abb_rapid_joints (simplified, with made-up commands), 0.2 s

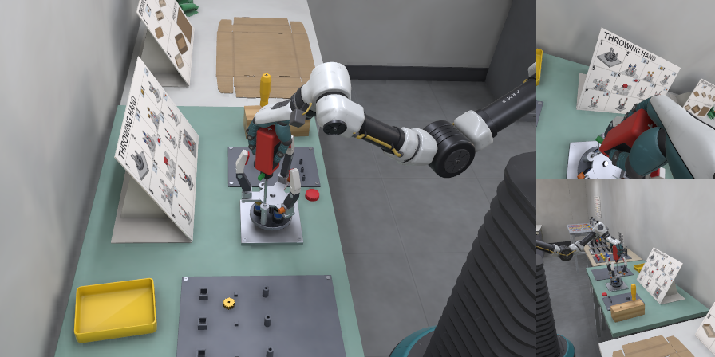R joints 54 -6 68 -28 -90 37, 656 -241 261, 5 1 -100, 76 -65 3, 35, tips 19 22 124, 20 73 126, 4 72 125, -12 68 121, -27 68 109. Torso joints 398. Base. Camera 916 667 1013, -21 -72 -66, -97 23 6
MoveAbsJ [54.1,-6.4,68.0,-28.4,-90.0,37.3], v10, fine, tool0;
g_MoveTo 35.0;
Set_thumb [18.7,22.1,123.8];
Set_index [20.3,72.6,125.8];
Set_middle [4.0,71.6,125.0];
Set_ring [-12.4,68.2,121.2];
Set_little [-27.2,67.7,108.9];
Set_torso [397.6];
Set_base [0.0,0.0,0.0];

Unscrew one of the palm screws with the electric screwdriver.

MoveAbsJ [55.2,-6.4,68.0,-28.2,-91.9,36.5], v30, fine, tool0;
g_MoveTo 20.1;
Set_thumb [19.3,62.1,107.3];
Set_index [20.3,48.3,118.5];
Set_middle [4.9,59.8,121.4];
Set_ring [-11.7,63.4,120.4];
Set_little [-27.1,67.5,108.9];
Set_base [0.2,-0.1,0.0];
